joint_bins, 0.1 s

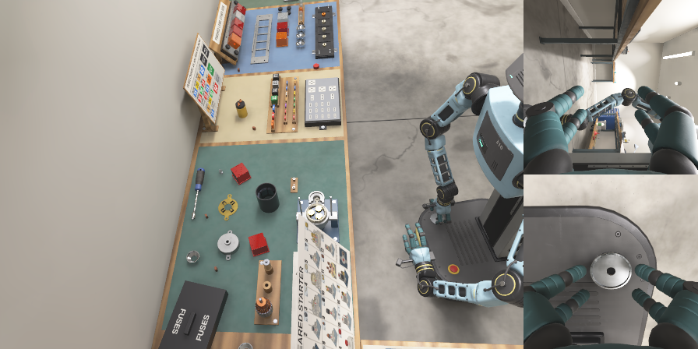R joints 24 19 -122 67 -163 39 17, 125 -135 281, 0 0 -100, 0 -100 0, 57, tips 18 -36 118, 19 36 119, -19 36 119, -19 -36 119. L joints 50 53 -105 82 11 62 -147, 372 103 646, 1 -100 0, 0 0 100, 70, tips 19 43 131, 19 -43 131, -19 -43 131, -19 43 131. Torso joints 515. Base. Camera 779 821 2124, 7 -60 -80, -98 9 -16

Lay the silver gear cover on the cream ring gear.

126 124 128 119 130 123 126 130 128 128 128 128 128 128 128 128 128 128 128 128 128 128 128 128 128 128 128 159 128 128 128 128 128 128 128 128 128 128 128 128 128 128 128 128
